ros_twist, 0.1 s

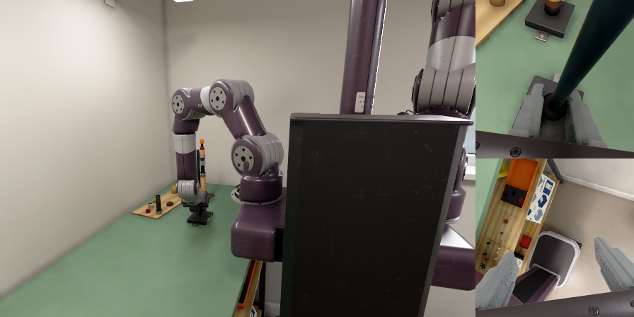R 286 -193 288, 24 36 -90, 51 -84 -20, 94. L 349 462 52, 73 11 -67, 16 -99 1, 30. Base. Camera -539 104 504, 94 21 -25, 22 -98 0

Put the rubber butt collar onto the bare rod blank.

right_twist: {linear: {x: 0.000, y: 0.000, z: 0.000}, angular: {x: 0.00, y: 0.00, z: 0.00}}
right_gripper: {position: 0.094}
left_twist: {linear: {x: -0.001, y: 0.000, z: -0.038}, angular: {x: 0.00, y: 0.00, z: 0.00}}
left_gripper: {position: 0.026}
cmd_vel: {linear: {x: 0.000, y: 0.000}, angular: {z: 0.00}}
